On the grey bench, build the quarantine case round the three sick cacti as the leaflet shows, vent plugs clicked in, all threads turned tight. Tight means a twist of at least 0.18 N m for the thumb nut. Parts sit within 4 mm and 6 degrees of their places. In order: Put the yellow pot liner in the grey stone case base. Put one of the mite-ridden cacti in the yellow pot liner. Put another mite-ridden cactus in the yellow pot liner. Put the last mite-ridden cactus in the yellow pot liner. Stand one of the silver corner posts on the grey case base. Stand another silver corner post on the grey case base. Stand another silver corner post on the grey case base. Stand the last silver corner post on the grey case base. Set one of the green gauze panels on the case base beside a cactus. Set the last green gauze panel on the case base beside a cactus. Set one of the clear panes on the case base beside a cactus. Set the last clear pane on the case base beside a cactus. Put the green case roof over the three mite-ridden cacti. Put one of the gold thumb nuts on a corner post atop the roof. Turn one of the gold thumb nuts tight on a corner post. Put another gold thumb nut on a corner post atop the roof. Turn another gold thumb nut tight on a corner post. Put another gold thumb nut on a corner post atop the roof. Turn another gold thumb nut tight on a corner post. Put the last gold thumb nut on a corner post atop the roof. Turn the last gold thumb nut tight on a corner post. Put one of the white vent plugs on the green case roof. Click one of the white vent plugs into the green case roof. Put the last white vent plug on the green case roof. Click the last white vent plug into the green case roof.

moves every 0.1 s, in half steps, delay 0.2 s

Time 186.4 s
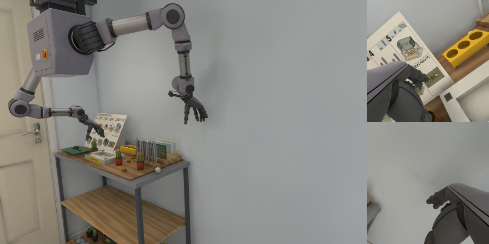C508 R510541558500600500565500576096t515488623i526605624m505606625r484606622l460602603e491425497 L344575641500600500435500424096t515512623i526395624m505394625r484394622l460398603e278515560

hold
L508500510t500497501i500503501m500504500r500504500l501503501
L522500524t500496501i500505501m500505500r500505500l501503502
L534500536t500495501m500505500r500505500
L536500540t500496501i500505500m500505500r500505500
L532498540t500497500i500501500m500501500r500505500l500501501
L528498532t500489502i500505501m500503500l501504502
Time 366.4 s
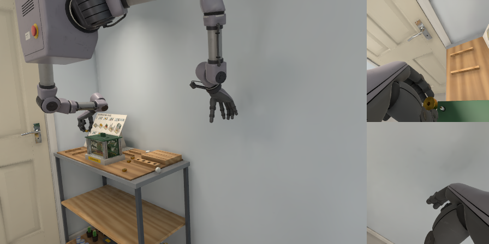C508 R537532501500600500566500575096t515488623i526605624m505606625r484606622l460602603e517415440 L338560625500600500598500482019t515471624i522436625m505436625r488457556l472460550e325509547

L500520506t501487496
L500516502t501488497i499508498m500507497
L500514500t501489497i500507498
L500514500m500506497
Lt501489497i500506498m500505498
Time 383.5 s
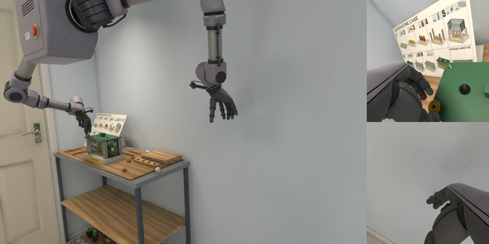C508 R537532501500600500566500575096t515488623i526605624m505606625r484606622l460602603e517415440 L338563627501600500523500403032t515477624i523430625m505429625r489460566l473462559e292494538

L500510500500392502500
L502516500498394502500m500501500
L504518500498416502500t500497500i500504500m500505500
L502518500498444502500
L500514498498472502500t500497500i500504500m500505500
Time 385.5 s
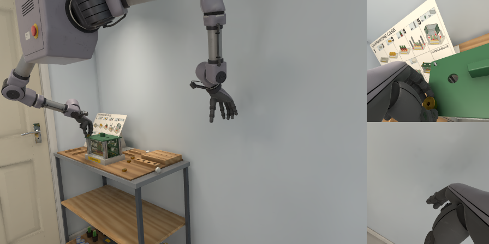C508 R537532501500600500566500575096t515488623i526605624m505606625r484606622l460602603e517415440 L338567626499600499471499404019t515470624i522437625m505437625r489460559l473462554e290491539

L498498502500570498500t501483495i499508498r500499499
L498498500500566500500t501484495m500509496r500499499l500499499
L498498500500564500500r500499499l500499499
L498500500498564500500t501485495r500499499
L498498500498574500500
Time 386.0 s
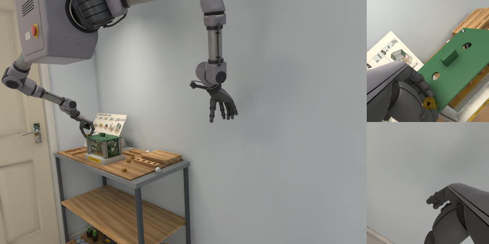C508 R537532501500600500566500575096t515488623i526605624m505606625r484606622l460602603e517415440 L338567626499600500419500442019t515471624i522436625m505436625r488458556l472460551e283477552

L500498500498582500500t501483495
L500498500498590498500t501481494i499509497m500510496
L500498502498604498500
L500498502498614500500
L502498500498618502500t502481494
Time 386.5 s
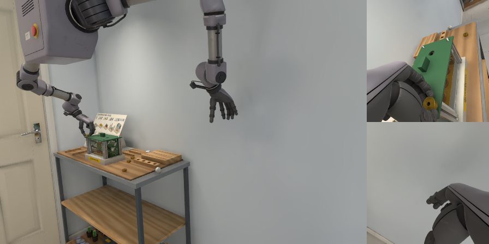C508 R537532501500600500566500575096t515488623i526605624m505606625r484606622l460602603e517415440 L337567626500600500401500511019t515471624i522437625m505437625r488457556l472460551e292479562

L500498500498620502500t501488497i500506499m500506498
L502500502498620502500t500498500i500501500m500501500
L502498502498596502500t500501500i500499500m500499500
L502490500498542502500
L498484498498484502500t500500499i500499500m500499500
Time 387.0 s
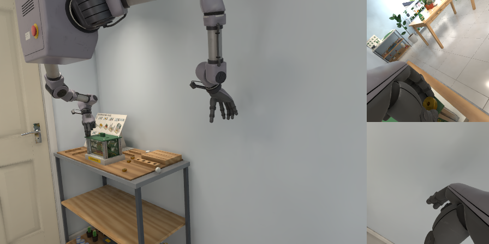C508 R537532501500600500566500575096t515488623i526605624m505606625r484606622l460602603e517415440 L338567627501600501460500592021t515472624i522436625m505436625r488457556l472460551e323491575

L496480500500432502500t500500499i500499500
L498482500500402502500t500504500i500496500m500496500
L500488496500390500500t500504501i500496500m500495500r500500501l500500501
L502496498500390498500i500496500r500501505l500501504
L502498498500388496500r500503506
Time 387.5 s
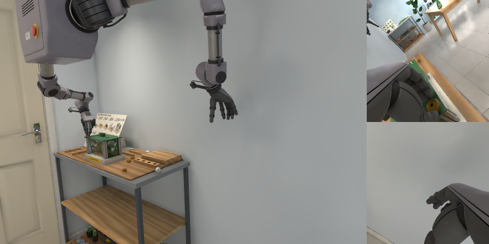C508 R537532501500600500566500575096t515488623i526605624m505606625r484606622l460602603e517415440 L337563626498600500427498568026t515474623i522433625m505433625r488457556l472460551e314489573

L502498500500394496500t500501500i500498500m500499500r500503507l500501504
L500500498500404498500r500501505l500501504
L502502500502412498500r500500504l500501504
L502500500502422498500l500501504
L502498500502432498500
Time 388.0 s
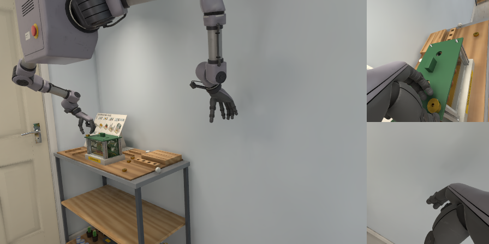C508 R537532501500600500566500575096t515488623i526605624m505606625r484606622l460602603e517415440 L337563626498600499402498481033t515477624i523429625m505429625r489460564l473461557e287473562

L504498500502438498500r500500501
L504500498502440498500
L504500500502434498500
L502500500502430500500
L502500502502428500500
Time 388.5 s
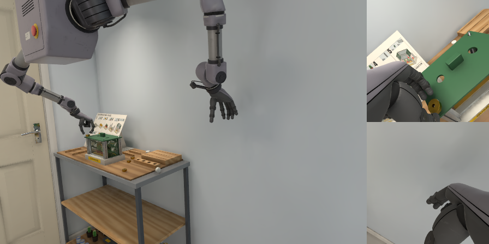C508 R537532501500600500566500575096t515488623i526605624m505606625r484606622l460602603e517415440 L338563626500600499430499428033t515477624i523429625m505429625r489460566l473462560e281472553

L502500502502416500500
L502502502502402502500
L502500502502392502500
L502500502502390502500
L500500502502390502500
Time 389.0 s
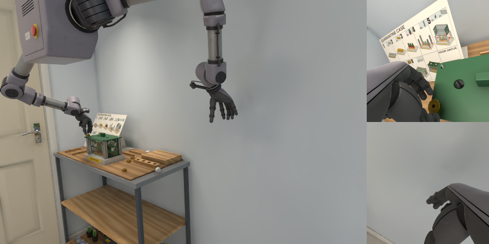C508 R537532500500600500566500575096t515488623i526605624m505606625r484606622l460602603e517415440 L338563626500600499501499400033t515477624i523429625m505429625r489460566l473462560e288489540

L500502500500388502500
L500508500498390502500
L502514500498390502500m500501500
L504518500500412502500t500496500i500504500m500505500
L502518500500444502500t500493500i499507500
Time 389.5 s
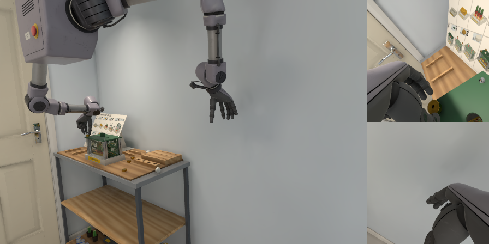C508 R537532501500600500566500575096t515488623i526605624m505606625r484606622l460602603e517415440 L338564627501600500585500447033t515477624i523429625m505429625r489460566l473462560e315508540

L498514498498472502500t500491500m500505500
Lt500496500i500505500m500505500
L500502500498498500500t501499500i500501500m500502500
Lt502486496i499507498m500507497r500500498l500500498
L502502500500502500500t503473490i499513496m500512494r500500497
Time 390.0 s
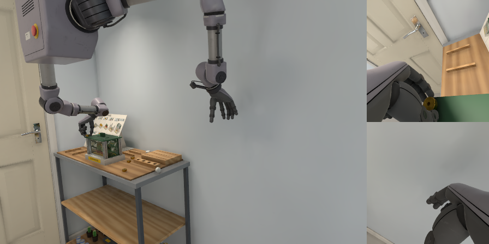C508 R537532501500600500566500575096t515488623i526605624m505606625r484606622l460602603e517415440 L338567627500600500598500481022t515472625i522435626m505435626r489460566l473462560e329510547

L500500500500538500500t503472489i499513495m500513494l500500497
L498498500500584500500t503472489i499514495m500514494r500500497
L496498498500610500500t503472489i499515495r500500497l500500498
L500498500500616498500t503469487i499517494m500516493l500500498
L500498500500620498500t503470487i499516494r500500497l500500498
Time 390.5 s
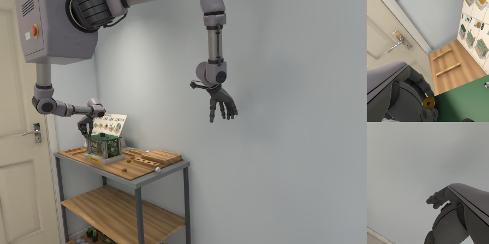C508 R537532500500600500566500575096t515488623i526605624m505606625r484606622l460602603e517415440 L338567627500600500584500446018t515470624i522436625m505436625r489460562l473462557e323510542

L500498498500618500500t503471488i499515495m500515494l500500498
L500498498500620498500t503472489m500514494r500499497l500499498
L500498498500618498500
L498498498500602498500t502474490i499514496m500513495r500499498l500499498
L500498500500584498500t502475491i499513496r500499498l500499498
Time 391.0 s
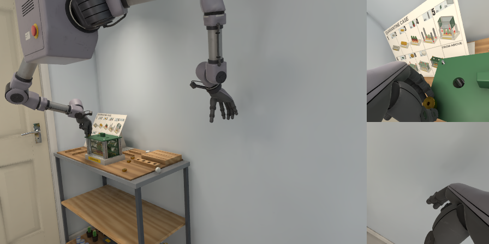C508 R537532501500600500566500575096t515488623i526605624m505606625r484606622l460602603e517415440 L338567626499600499492499400018t515470624i522437625m505436625r488459558l473462554e294495537

L500498502500576498500t502476491m500512495
L498498502500572498500t502477492i499512496r500499499
L496498500500566498500t502478492m500511495r500499499l500499499
L498500500500566500500i499511496
L498500500498566500500t502479493m500511496r500499500
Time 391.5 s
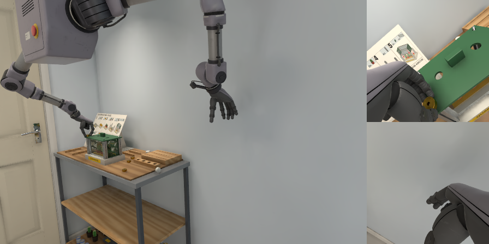C508 R537532501500600500566500575096t515488623i526605624m505606625r484606622l460602603e517415440 L338567626500600500427500432019t515470624i522436625m505436625r488458556l472460551e284479548

L500498500498574500500t502478492i499512496
L500498500498582500500t502475491i499513496m500512495
L500498500498590498500i499514496m500513495
L500498502498602498500t502474490m500513494
L500498502500614500500t502475490
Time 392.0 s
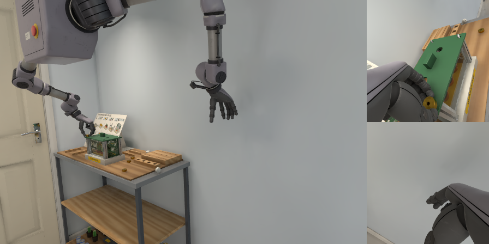C508 R537532501500600500566500575096t515488623i526605624m505606625r484606622l460602603e517415440 L338567626499600500400499491019t515469624i522436625m505436625r488457556l472460551e288476560

L500498502500618500500
L500498502498620502500t500484495i499509497m500508497
L502500502498618502500t498497499i500502499m500502499
L504500502498602502500t497501500i500499500m500499500
L502498500498550502500t497501500
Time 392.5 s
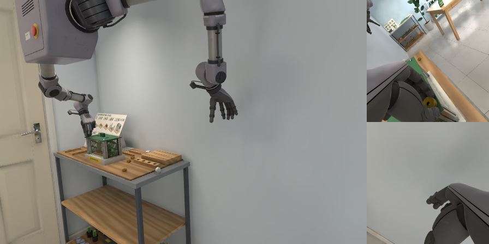C508 R537532501500600500566500575096t515488623i526605624m505606625r484606622l460602603e517415440 L337567626500600501440500580018t519469624i522436625m505436625r488457556l472460551e315490572

L500498498498494502500t497501500i500499500m500498500
L498498500500454502500
L500500500500434502500t499502500i500496500m500496500
L500500498500426500500t500505500i500495500m500495501r500502504l500501503
L500500498500428498500t500503500i500498500m500498500l500501504
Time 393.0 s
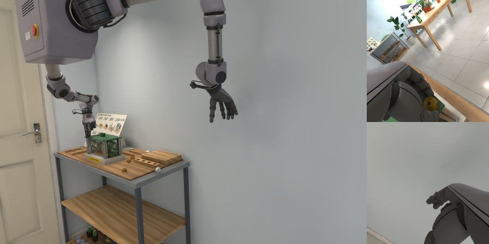C508 R537532501500600500566500575096t515488623i526605624m505606625r484606622l460602603e517415440 L338567627500600500449500586024t516472624i522433626m505434625r488457556l472460551e325491576

L498500498500442498500t500504500i500497500m500497500r500501505l501502505
L500500500500458498500r500501505l500502505
L502500500500478498500r500501505
Lr500501504l500501503
Ll500500502
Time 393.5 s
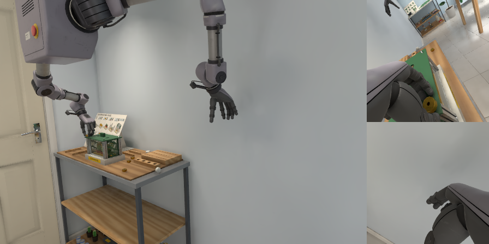C508 R537532501500600500566500575096t515488623i526605624m505606625r484606622l460602603e517415440 L338567626500600500414500550034t515477624i523429626m505429625r489459562l473462557e308487569

Lr500500502
Lr500500501
hold
Lt500498500i500502500m500502500
Lt500497500
L498500500t500490498i500506499m500505499r500500498l500500498
Lt500499500i500501500m500501500r500501500l500500501
Lt500494499i500504499m500503499r500500499l500500499
Lt501485496i499508498m500507498r500499498l500500498
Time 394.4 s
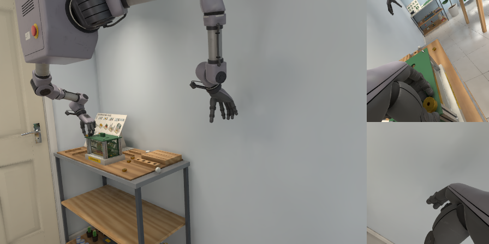C508 R537532501500600500566500575096t515488623i526605624m505606625r484606622l460602603e517415440 L338567626500600500413500550029t515474624i522431625m505431625r489460566l473462559e307487569

Lt503473491i499515496m500513495r500500497
Lt503472489i499514496m500514495r500500497l500500498
L502498500500506500500t503472488i499515495m500514494r500500497l500500498
L502498502500526500500t503471488i499515495m500515494r500500497l500500498
L502498502500548500500l500500498
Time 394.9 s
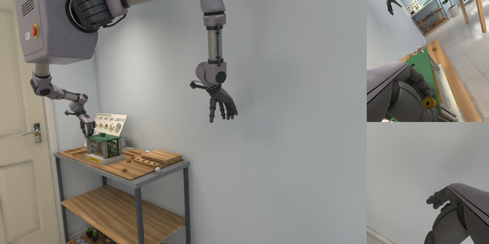C508 R537532501500600500566500575096t515488623i526605624m505606625r484606622l460602603e517415440 L337567626500600500413500550019t515469623i522436624m505435624r489460563l473462557e307487569

L502498502500560500500r500499497l500499498
L502500502500562500500r500499497l500499498
L502500502500560500500
L500498500500556502500t497472488m500513495r500499498l500499498
L500498500500536502500
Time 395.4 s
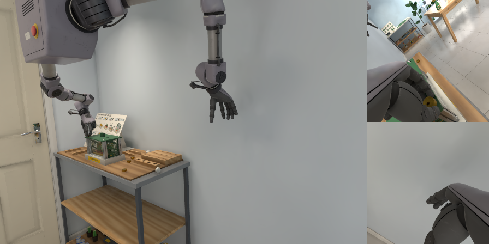C508 R537532501500600500566500575096t515488623i526605624m505606625r484606622l460602603e517415440 L337567626500600500439500579017t520468623i522436624m505436624r488459558l473461553e320490574

Lt494473488i499515495r500499499
hold
hold
Lt493473488r500499500l500499499
hold
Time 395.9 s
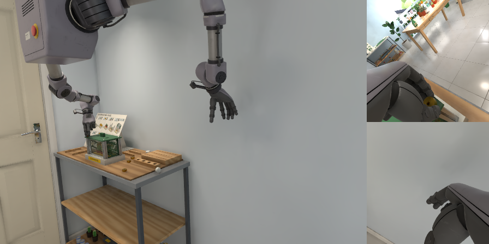C508 R537532501500600500566500575096t515488623i526605624m505606625r484606622l460602603e517415440 L337567627500600500461500592017t521468623i522436625m505436624r488458556l472461552e327491576

hold
Lt497480492i499511496m500510496
Lt501494498i500503499m500503499
Lt503500500i500500499m500499500
Lt503500500i500499500
Lt502500500m500499500
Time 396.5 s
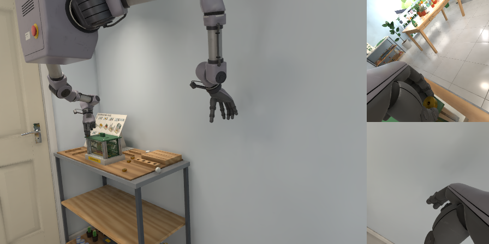C508 R537532501500600500566500575096t515488623i526605624m505606625r484606622l460602603e517415440 L337567627500600500461500592019t517470623i522435625m505436624r488457556l472460551e327491577

Lt501500500i500499500m500499500
Lt501502500i500497500m500497500
Lt499506500i500495500m500494500r500502503l500502503
Lt497507500m500494500r500501505l501503505
Lt496504500i500498500m500497500r500501505l501502506
L500500500500498500500m500500501r500501506l500501505
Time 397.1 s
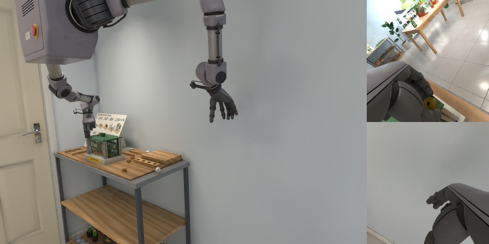C508 R537532501500600500566500575096t515488623i526605624m505606625r484606622l460602603e517415440 L337567626500600500462500592029t519474624i523430625m505430625r488458557l472461552e327491576

L500500500500488500500l500500504
L500500500500478500500r500501504
L500500500500480500500t499500501r500501502
L500500500500486500500
L500500500500488500500
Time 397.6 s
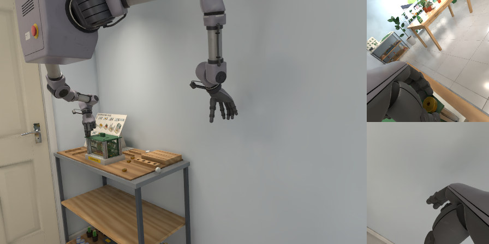C508 R537532501500600500566500575096t515488623i526605624m505606625r484606622l460602603e517415440 L337567626500600500453500588033t516477624i523429625m505429626r489459565l473462559e325491576

L500500500500484500500t500501500
L500500500500476500500
L500500498500472500500
L500500500500480498500
L500500500
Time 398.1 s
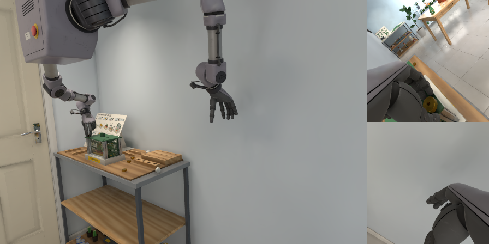C508 R537532501500600500566500575096t515488623i526605624m505606625r484606622l460602603e517415440 L337567626499600499439500579034t515478625i523429625m505429626r489460566l473462559e321490574

hold
hold
L500500498t500498500m500502500
Lt500495499m500503499
Lt501485496i500505499m500507497r500500498l500500499
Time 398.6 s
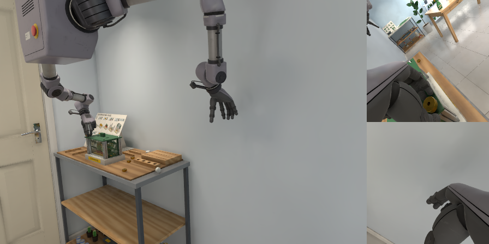C508 R537532501500600500566500575096t515488623i526605624m505606625r484606622l460602603e517415440 L337567626500600499434501575034t515478625i523429625m505429626r489460566l473462559e318490574

L498500500t500498500i500501501m500503500r500500501l500500501
Lt500503501i500504501m500504501r500500501
Li499506501m500497501l500500501
Li499505500
L500500500i499506500m500497500
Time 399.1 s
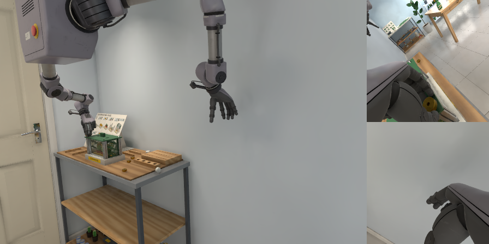C508 R537532501500600500566500575096t515488623i526605624m505606625r484606622l460602603e517415440 L337567626500600499434501575026t515474624i522432626m505434625r489460566l473462560e317490573

Lt501489498i500505499m500507499r500500499l500500499
Lt502476493i499511496m500513496r500500497l500500497
Lt503466487i499516493m500518493
L500500500500504500500t502477492i499512495m500511496r500500497
L502498502502526500500t501479493r500500497l500500498
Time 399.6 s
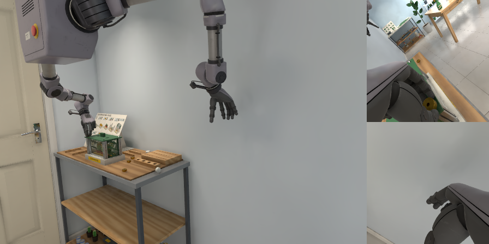C508 R537532501500600500566500575096t515488623i526605624m505606625r484606622l460602603e517415440 L337567626500600499434501575019t516471624i522438625m505436625r489460564l473462558e317490573

L502498502502550500500t501478492i499512496m500512496l500500498
L502500502500562500500t501474490i499514495m500514494r500500497l500500498
L500500502500562502500t500471488i499516494m500514494r500500497l500500498
L500498500500540502500t500470487i499518493l500499498
L498498500r500499497l500499498
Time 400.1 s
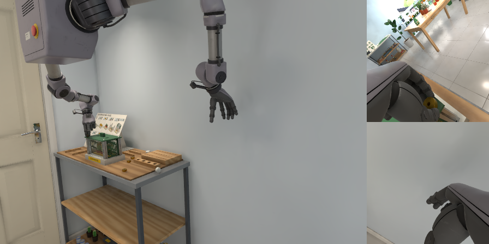C508 R537532501500600500566500575096t515488623i526605624m505606625r484606622l460602603e517415440 L337567626501600500464500593018t518470624i522437625m505438624r489460560l473462555e326491576

Lt497470487l500499498
hold
Lt496470487r500499499l500499498
Lt495471488r500498499
hold
Li499517494m500512495l500499500
Lt495472489l500499500
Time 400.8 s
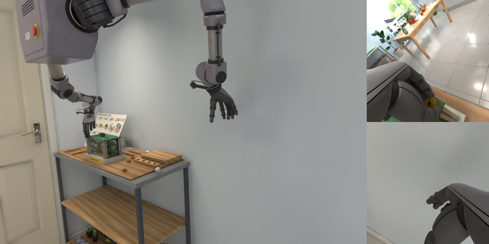C508 R537532501500600500566500575096t515488623i526605624m505606625r484606622l460602603e517415440 L338567626500600500475500597017t519470624i522437625m505438624r488458556l472461551e330492577

hold
Lt497480493i499513496m500509496
L498500500t498493498i500504499m500503499
Lt501500500i500499500m500499500
Lt500501500
hold
Lt500501500i500499500m500500499
Lt500503500i500497500m500498500
Lt499507500i501493500m500493500r500501503l500501502
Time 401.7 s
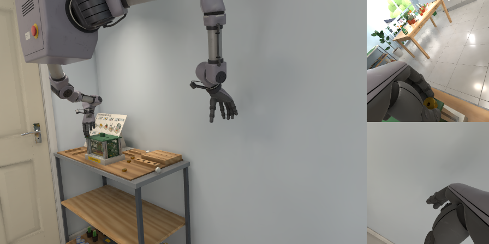C508 R537532501500600500566500575096t515488623i526605624m505606625r484606622l460602603e517415440 L337567626500600500475500597022t519472624i522435626m505435625r488457556l472460551e330492577

Lt497506500m500492500r500501505l501502505
Lt497503500i500496500m500495500r500501505l501503506
L500496500t497500500r500501506l500502506
L500474500500498500500t498502500i500498500m500499500r500501505
L498452500500496500500r500501504
L498452500500484500500l500500501
